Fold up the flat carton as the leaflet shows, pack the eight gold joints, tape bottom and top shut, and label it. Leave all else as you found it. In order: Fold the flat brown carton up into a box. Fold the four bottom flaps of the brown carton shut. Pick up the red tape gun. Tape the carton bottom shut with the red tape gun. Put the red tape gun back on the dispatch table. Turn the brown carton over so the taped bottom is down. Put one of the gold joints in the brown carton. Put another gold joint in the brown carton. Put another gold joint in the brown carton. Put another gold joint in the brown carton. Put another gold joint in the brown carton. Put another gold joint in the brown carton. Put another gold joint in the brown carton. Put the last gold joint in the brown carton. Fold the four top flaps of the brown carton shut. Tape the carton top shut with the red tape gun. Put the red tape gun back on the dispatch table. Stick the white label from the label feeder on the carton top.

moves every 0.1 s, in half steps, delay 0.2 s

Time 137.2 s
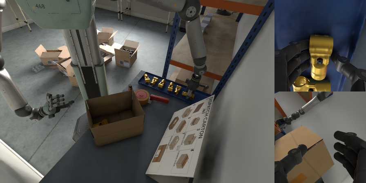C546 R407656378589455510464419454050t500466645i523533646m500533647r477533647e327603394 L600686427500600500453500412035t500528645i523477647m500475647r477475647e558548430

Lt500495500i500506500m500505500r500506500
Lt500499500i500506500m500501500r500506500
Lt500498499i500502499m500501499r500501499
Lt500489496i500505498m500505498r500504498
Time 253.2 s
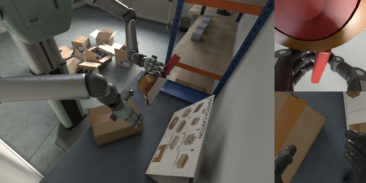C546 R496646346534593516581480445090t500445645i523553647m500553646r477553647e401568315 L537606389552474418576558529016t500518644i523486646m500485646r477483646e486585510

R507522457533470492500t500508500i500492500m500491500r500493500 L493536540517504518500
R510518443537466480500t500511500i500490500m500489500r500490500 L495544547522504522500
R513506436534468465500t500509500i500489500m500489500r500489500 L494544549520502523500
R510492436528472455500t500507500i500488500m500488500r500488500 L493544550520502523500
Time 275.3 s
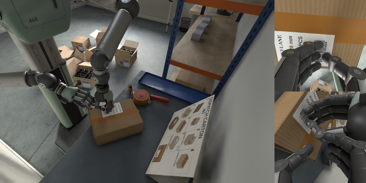C546 R443648365584550477548413486025t500478645i523514644m500521647r477521647e309613364 L461661370496600499407496464002t500513644i523496646m500493647r477496646e490551428

Ri500512504 Lt500498501
Ri500513504 Lt500497501m500500501
Ri500513504 Lt500497500
Ri500514504 Lt500495500
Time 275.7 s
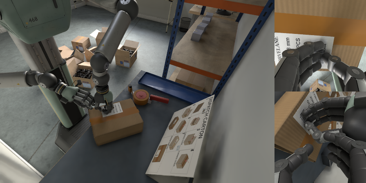C546 R444648366583550477548413486025t500478645i523515645m500521647r477521647e309613364 L461662370496600499407496463000t500511645i523497646m500495646r477496646e490551428

R503496498t500499500i500516504m500501500r500501500 L493506504t500499500i500494500m500496500r500495500
R503490498t500495500i500521503m500504500r500505500 L493488504t500504500i500489500m500491500r500492500
R503482498t500493500i500525503m500507500r500507500 L496464505t500509500i500488501m500487500r500489501e503470498
R503478498i500526502 L507438510497502502500t500515500i500488501m500488500r500488501
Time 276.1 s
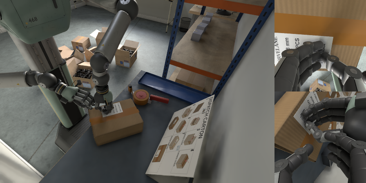C546 R444648366583550477548414486028t500477645i523518646m500522647r477522647e308613364 L461661370496600499407496463000t500510645i523492646m500492646r477493646e490550428

R505480497t500496500i500523502 L521420517494502509500t500519499i500489500m500489500r500488500
R507486496 L546408530493504514500t500522499i500489500m500490501r500488500
R507488496i500507502 L570406540491504518500t500522498i500490500m500491500r500490500
R506486498i500499502 L590420541489504519500t500519498r500493500
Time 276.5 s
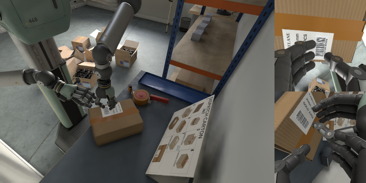C546 R443643366584549478547413487039t500471645i523543647m500528647r477528647e308613364 L468646373489599497408489463028t500523644i523478647m500478647r477479647e496540437

R503482501i500487500 L599446540492502517500t500502501i500497500
R498488501i500485499 L564470525t500494502
Ri500487499 L520488508
Ri500493499 L497496499500500500500t500494501
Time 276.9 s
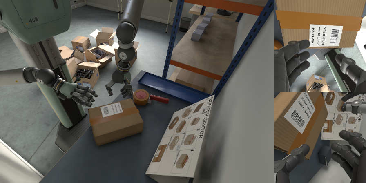C546 R444640365583550477548413486040t500471645i523538648m500528647r477528647e309614365 L485634380478597491410476465047t500537644i523472647m500472646r477472647e503533455

Lt500497500
hold
hold
L499500503
